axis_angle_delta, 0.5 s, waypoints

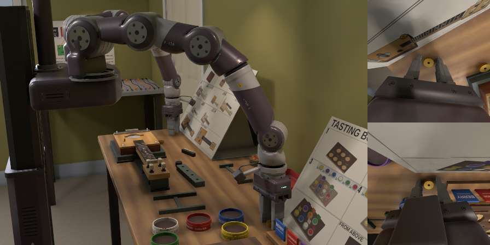R 456 -467 16, 0 0 -100, 17 -98 0, 38. L 440 473 17, 1 0 -100, -64 -77 -1, 38. Base. Camera -31 -1464 549, 25 94 -24, 96 -26 -3

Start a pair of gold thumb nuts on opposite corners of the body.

right position: 0.1 0.0 0.0; gripper: 0.0
left position: 0.0 0.1 0.0; rotation: -0.97 -0.24 0.00 0.5; gripper: 0.0
base: 0.0 0.0 0.0
